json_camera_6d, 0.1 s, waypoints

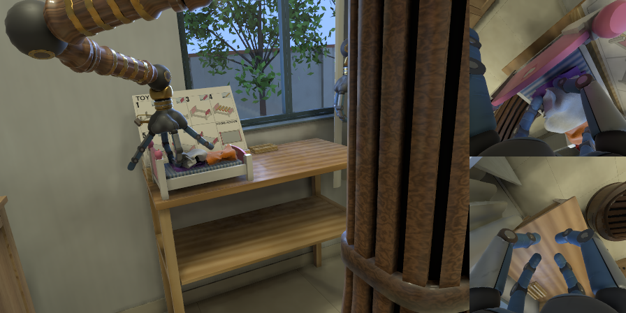R 494 -168 1362, 8 96 26, -80 22 -55, 48, tips 0 -34 179, 34 0 178, 0 34 178, -34 0 178. L -208 14 1099, 13 95 28, -50 -18 85, 38, tips 0 29 179, 146 0 157, 0 -29 178, -143 0 160. Base. Camera 1144, -8 -96 -26
{"right": {"position": [0.494, -0.168, 1.362], "rotation": [0.589, 0.164, -0.791, -0.804, 0.220, -0.553], "gripper": 0.048, "thumb": [0.000, -0.034, 0.179], "index": [0.034, 0.000, 0.178], "middle": [0.000, 0.034, 0.178], "ring": [-0.034, 0.000, 0.178]}, "left": {"position": [-0.208, 0.014, 1.099], "rotation": [-0.857, 0.250, -0.450, -0.498, -0.180, 0.848], "gripper": 0.038, "thumb": [0.000, 0.029, 0.179], "index": [0.146, 0.000, 0.157], "middle": [0.000, -0.029, 0.178], "ring": [-0.143, 0.000, 0.160]}, "base": [0.000, 0.000, 0.000]}

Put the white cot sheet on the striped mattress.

{"right": {"position": [0.495, -0.168, 1.362], "rotation": [0.589, 0.165, -0.791, -0.804, 0.219, -0.553], "gripper": 0.048, "thumb": [0.000, -0.034, 0.179], "index": [0.034, 0.000, 0.178], "middle": [0.000, 0.034, 0.178], "ring": [-0.034, 0.000, 0.178]}, "left": {"position": [-0.208, 0.014, 1.099], "rotation": [-0.857, 0.249, -0.450, -0.498, -0.180, 0.848], "gripper": 0.027, "thumb": [0.000, 0.022, 0.179], "index": [0.146, 0.000, 0.158], "middle": [0.000, -0.024, 0.178], "ring": [-0.146, 0.000, 0.158]}, "base": [0.000, 0.000, 0.000]}
